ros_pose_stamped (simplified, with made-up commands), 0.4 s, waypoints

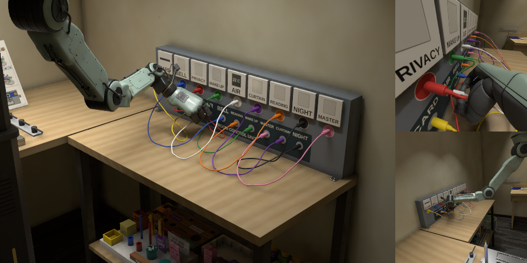R 766 169 855, 56 3 -83, 5 -100 0, 0, tips 22 42 128, 25 68 131, 8 54 76, -14 51 67. Camera -502 -1263 1620, 60 70 -39, 76 -66 0
pose: {position: {x: 0.7656, y: 0.1693, z: 0.8549}, orientation: {x: -0.956, y: -0.025, z: -0.293, w: 0.009}}
gripper: {position: 0.0000}
thumb: {thumb_x: 0.0222, thumb_y: 0.0425, thumb_z: 0.1284}
index: {index_x: 0.0247, index_y: 0.0678, index_z: 0.1312}
middle: {middle_x: 0.0084, middle_y: 0.0542, middle_z: 0.0759}
ring: {ring_x: -0.0135, ring_y: 0.0515, ring_z: 0.0670}

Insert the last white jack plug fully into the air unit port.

pose: {position: {x: 0.7581, y: 0.1693, z: 0.8550}, orientation: {x: -0.956, y: -0.027, z: -0.293, w: 0.009}}
gripper: {position: 0.0006}
thumb: {thumb_x: 0.0260, thumb_y: 0.0681, thumb_z: 0.1135}
index: {index_x: 0.0297, index_y: 0.0432, index_z: 0.1144}
middle: {middle_x: 0.0084, middle_y: 0.0538, middle_z: 0.0761}
ring: {ring_x: -0.0135, ring_y: 0.0515, ring_z: 0.0669}
